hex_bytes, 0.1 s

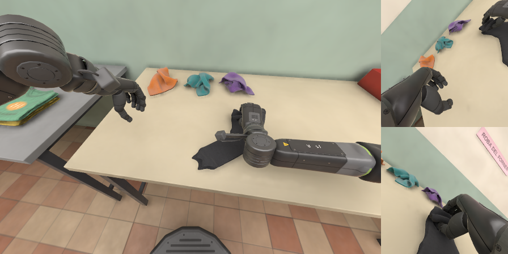R 214 365 383, 16 73 66, 17 -68 71, 17, tips 15 30 124, 21 63 125, 3 61 126, -13 65 122, -28 65 110. L -171 266 291, -1 100 0, -39 0 -92, 37, tips 15 -21 124, 21 -72 125, 4 -73 125, -13 -73 121, -28 -75 109. Base. Head 0 34. Camera 398, 0 75 66, 100 0 0

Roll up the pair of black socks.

8008047FA8117FD7FCA8A80080080080781B8028008008008008008008008008008008008008008008009DD800800800800800800800800800800800800800800800800800800800800
